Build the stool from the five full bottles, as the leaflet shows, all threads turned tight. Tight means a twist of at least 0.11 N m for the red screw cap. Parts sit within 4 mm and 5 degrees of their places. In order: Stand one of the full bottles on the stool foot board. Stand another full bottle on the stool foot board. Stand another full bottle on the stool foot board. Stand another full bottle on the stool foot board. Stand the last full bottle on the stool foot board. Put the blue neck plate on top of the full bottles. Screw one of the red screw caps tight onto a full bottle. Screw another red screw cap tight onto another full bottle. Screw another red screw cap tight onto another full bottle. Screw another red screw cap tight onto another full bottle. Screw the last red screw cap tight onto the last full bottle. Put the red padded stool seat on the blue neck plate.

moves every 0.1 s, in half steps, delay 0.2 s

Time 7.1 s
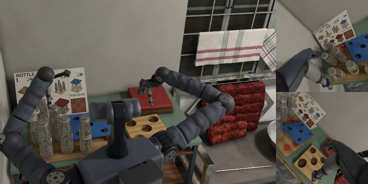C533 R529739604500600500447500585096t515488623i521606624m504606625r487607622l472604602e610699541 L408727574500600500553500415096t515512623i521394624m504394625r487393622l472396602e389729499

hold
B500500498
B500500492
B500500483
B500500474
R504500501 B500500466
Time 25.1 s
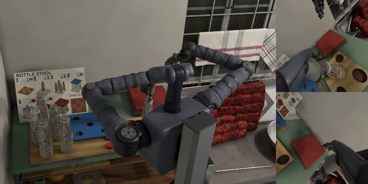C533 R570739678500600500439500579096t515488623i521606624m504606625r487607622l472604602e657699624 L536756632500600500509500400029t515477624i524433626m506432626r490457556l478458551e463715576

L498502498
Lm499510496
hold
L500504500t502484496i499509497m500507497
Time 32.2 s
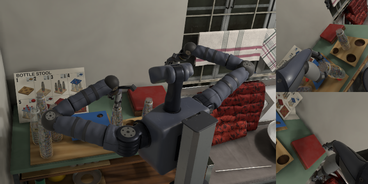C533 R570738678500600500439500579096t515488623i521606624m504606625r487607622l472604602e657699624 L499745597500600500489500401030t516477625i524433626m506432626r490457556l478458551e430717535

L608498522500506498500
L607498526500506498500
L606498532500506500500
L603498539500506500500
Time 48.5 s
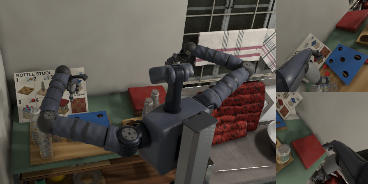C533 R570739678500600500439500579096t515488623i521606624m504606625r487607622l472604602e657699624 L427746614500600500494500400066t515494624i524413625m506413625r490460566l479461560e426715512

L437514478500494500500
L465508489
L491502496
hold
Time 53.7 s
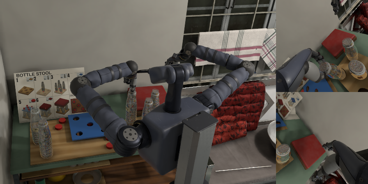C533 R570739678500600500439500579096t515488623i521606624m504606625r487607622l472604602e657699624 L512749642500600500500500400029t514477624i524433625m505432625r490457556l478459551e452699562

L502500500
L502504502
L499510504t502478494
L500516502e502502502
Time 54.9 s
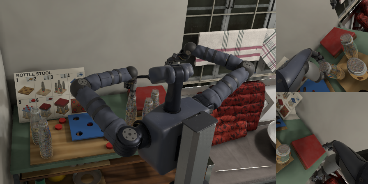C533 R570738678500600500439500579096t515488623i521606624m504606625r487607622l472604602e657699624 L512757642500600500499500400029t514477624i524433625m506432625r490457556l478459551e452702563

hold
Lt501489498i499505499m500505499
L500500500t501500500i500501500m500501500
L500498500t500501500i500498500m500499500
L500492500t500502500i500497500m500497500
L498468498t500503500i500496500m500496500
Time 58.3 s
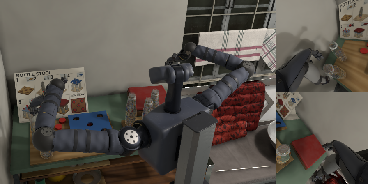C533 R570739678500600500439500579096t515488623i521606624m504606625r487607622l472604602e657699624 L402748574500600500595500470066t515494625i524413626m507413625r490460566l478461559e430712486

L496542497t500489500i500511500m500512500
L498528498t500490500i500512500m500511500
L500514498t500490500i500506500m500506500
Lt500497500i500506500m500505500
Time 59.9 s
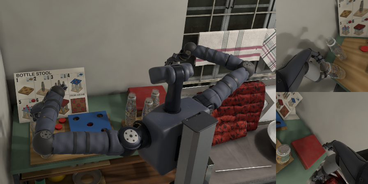C533 R570739678500600500439500579096t515488623i521606624m504606625r487607622l472604602e657699624 L401757573500600500595500470029t515476624i524432626m505433625r490460559l479460553e429715485

Lt501483496m500508498r499499499
Ll500499499
Lt502478494i498511497m499510496r500498499
L500502500t502477493
Lm500510496
Lt502475493i498512497m500511496
Lt502474492i498513496m500512496
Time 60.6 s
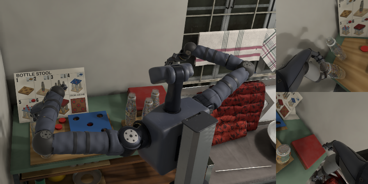C533 R570739678500600500439500579096t515488623i521606624m504606625r487607622l472604602e657699624 L401757573499600500595501470029t515477624i524433625m506433625r490457556l478458551e429715485

hold
L500496498
L500484498t502475493m500511496
L500466500
L500446502
L525444509t502477493i498512497
L564458518t501478494m500510496
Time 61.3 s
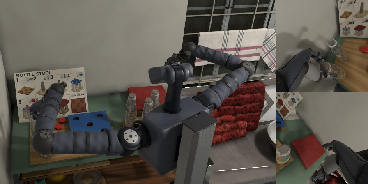C533 R570738678500600500439500579096t515488623i521606624m504606625r487607622l472604602e657699624 L401751573500600500595500470029t515477624i524433625m506433625r490457556l478458551e429713485

L593478527498504500500i498511497e499470526
L604490532500506500500e500468533
L608496530500506500500e499470540
L608500530498506498500e499470549
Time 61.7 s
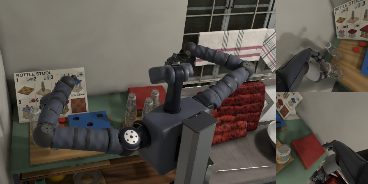C533 R570738678500600500439500579096t515488623i521606624m504606625r487607622l472604602e657699624 L419745578499600500595501468030t515477624i524432625m506433625r490457556l478458551e429708490

L608500532498508498500e502466557
L608498532500508498500e504466564
L608498532500506500500e509460573
L608500530500506500500e516460580
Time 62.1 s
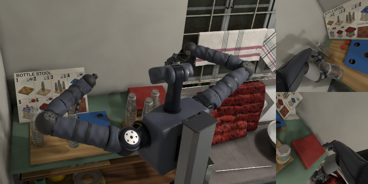C533 R570738678500600500439500579096t515488623i521606624m504606625r487607622l472604602e657699624 L442745585500600500593500463030t515477624i524432625m506433625r490457556l478458551e430701503

L608500530500508498500e523460584
L606498530500508498500
L606498530500506498500
L608498532498506498500
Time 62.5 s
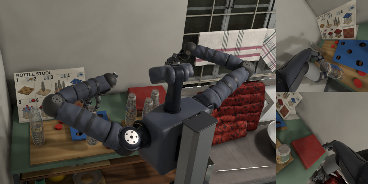C533 R570738678500600500439500579096t515488623i521606624m504606625r487607622l472604602e657699624 L466745591499600500591501458030t515477624i524432625m506433625r490457556l478458551e435692521

L608498532498508500500e554464593
L606500532500508500500e563466589
L606498530500506498500e570468582
L608498530500506498500e585456569
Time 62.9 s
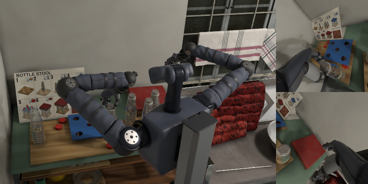C533 R570739678500600500439500579096t515488623i521606624m504606625r487607622l472604602e657699624 L490746598499600500589501454030t515477624i524432625m506433625r490457556l478458551e447684542

L608498530500508498500e592460564
L606502530500508500500e588478563
L595508528500506500500
L571516521500506498500
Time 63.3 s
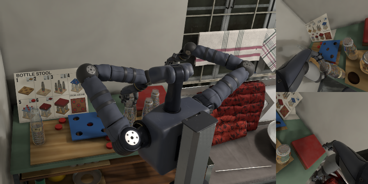C533 R570739678500600500439500579096t515488623i521606624m504606625r487607622l472604602e657699624 L514746604499600499586500449030t515477624i524432625m506433625r490457556l478458551e467677557

L543516512
L516506503
hold
L498498500
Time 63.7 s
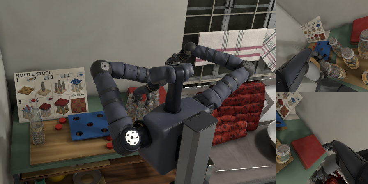C533 R570739678500600500439500579096t515488623i521606624m504606625r487607622l472604602e657699624 L525749608500600499585500447030t515477624i524432625m506433625r490457556l478458551e476678564

hold
L500502502
L496508501
L496514501
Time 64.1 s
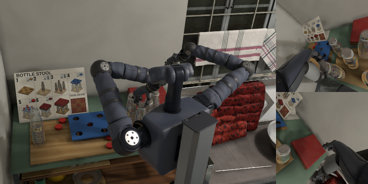C533 R570739678500600500439500579096t515488623i521606624m504606625r487607622l472604602e657699624 L525749608500600500585500447030t515477624i524432625m506433625r490457556l478458551e475678564

L498518502
L500522500
L500524498e499518514
L502522498e495524517
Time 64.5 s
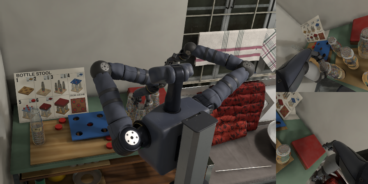C533 R570739678500600500439500579096t515488623i521606624m504606625r487607622l472604602e657699624 L524753608500600499585500447030t515477624i524432625m506433625r490457556l478458551e475680566

L502516500e495526517
L500510500e496518511
hold
Lt502476494i498512497
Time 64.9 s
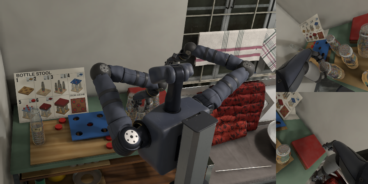C533 R570738678500600500439500579096t515488623i521606624m504606625r487607622l472604602e657699624 L525757608500600500585500447030t514477624i524433625m506433625r490457556l478458551e474684569

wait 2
Lt501487497i499506498m500505498
L500500500t500500499i501500500m500501500
L500498500t500501500i500499500m500499500
L498490500t500502500i500497500m500497500
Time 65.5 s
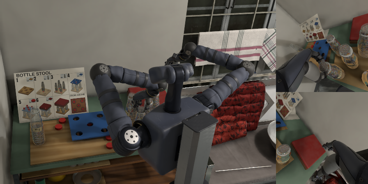C533 R570739678500600500439500579096t515488623i521606624m504606625r487607622l472604602e657699624 L525757608500600500585500447031t514478624i524432625m506432625r490457556l478458551e474684569

L498464500t500503500i500496500m500496500
L500444500t500507500i500492500m500491500r500501502l500501501
L500460498t501514500i500484500m500484500r500503503l501502505
L500486498t501511500i500486500m500486500r500502506l500501503
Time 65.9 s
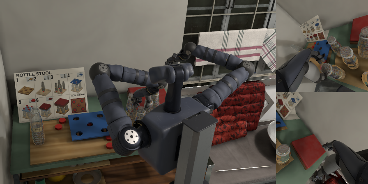C533 R570739678500600500439500579096t515488623i521606624m504606625r487607622l472604602e657699624 L524750608500600500585500447041t514483624i524427625m506427625r490458556l478458551e473682567

Lm500491500r500501504l501501505
Li500497500l500501504
Lr500500502
Ll500501502
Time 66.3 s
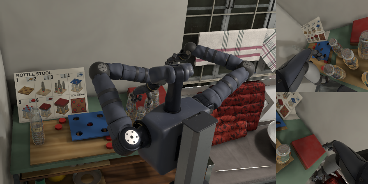C533 R570739678500600500439500579096t515488623i521606624m504606625r487607622l472604602e657699624 L525748608500600500585500447065t515494624i524413625m506413625r490460562l479460557e473681566

Li500499500
Lt500504501i499494501m500497501r500501503l501500502
Lt500511501i498490501m499491501r499500527l501502515
Lt500515499i498486499m498485500r496475553l499491538
Lt500513498i498489498m498485499r497445553l495458546
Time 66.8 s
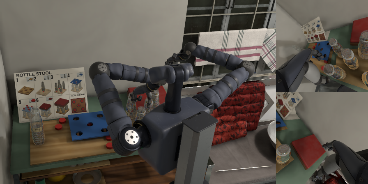C533 R570739678500600500439500579096t515488623i521606624m504606625r487607622l472604602e657699624 L525748608500600500585500447072t515497625i523408626m506411626r491461566l479461560e473681566

Li499493498r498436528l491439528
Ll495451505
Lr501481497l499474493
Li500499500l500490495
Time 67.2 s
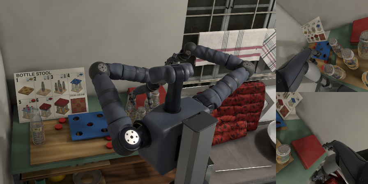C533 R570739678500600500439500579096t515488623i521606624m504606625r487607622l472604602e657699624 L525748608500600500585500447096t515512623i521395624m504395625r487404624l472412609e473681566

Ll500493496
hold
R504500501500502500500
R508502501498504502500 L500500500
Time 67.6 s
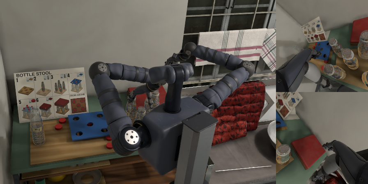C533 R570739678500600500439500579096t515488623i521606624m504606625r487607622l472604602e657699624 L525748608500600500585500447096t515512623i521394624m504394625r488393621l472397603e473681566

R510502502497506504500 Ll499498499
R514502503497508504500
R518504503495510505500
R518506503493510505500
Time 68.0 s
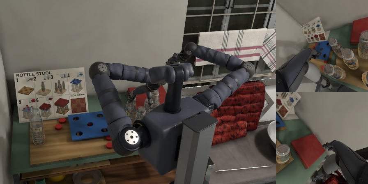C533 R572739678498600498442500581096t515488623i521606624m504606625r487607622l472604602e659702623 L525748608500600500585500447096t515512623i521394624m504394625r488393621l472397603e473681566

R518508503493512507500e512532500
R518512503491512506500e514542503
R516514501491512506500e509540504
R512514500489512506500e507540505
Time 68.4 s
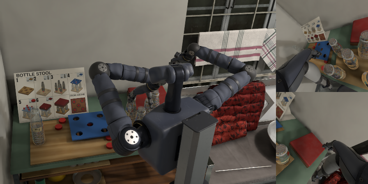C533 R576740679493600493449502586096t515488623i521606624m504606625r487607622l472604602e661709623 L525748608500600500585499447096t515512623i521394624m504394625r488393621l472395602e473681566

R506514499488512508500e502544511
R498516498488510508500e499546514
R493516497489510506500e494546519
R487516495487508504500e487540524
